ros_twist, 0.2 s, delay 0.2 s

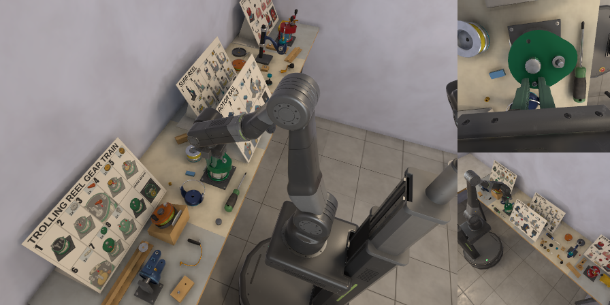R 475 -95 915, 0 0 -100, -100 4 0, 14. Base. Camera 151 523 1822, 24 -59 -77, -92 -38 0

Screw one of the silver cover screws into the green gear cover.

twist: {linear: {x: -0.001, y: -0.001, z: 0.003}, angular: {x: 0.00, y: 0.00, z: 0.00}}
gripper: {position: 0.000}
cmd_vel: {linear: {x: 0.000, y: 0.000}, angular: {z: 0.00}}
